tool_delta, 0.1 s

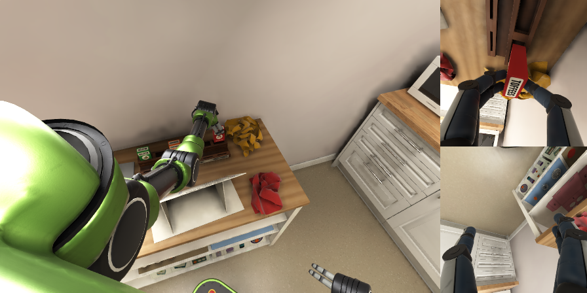R 382 853 81, 3 93 36, -84 -18 52, 126, tips 0 -75 146, 12 74 147, -12 74 147. L -9 825 752, 35 93 10, -39 5 92, 23, tips 0 20 145, 12 -18 147, -12 -21 146. Base. Head 32 52. Camera 975, 0 79 61, 100 0 0

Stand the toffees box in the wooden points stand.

R500500500500500500500 L501500502500499500485t500486495i500513495m500510497 B500500500 E500500
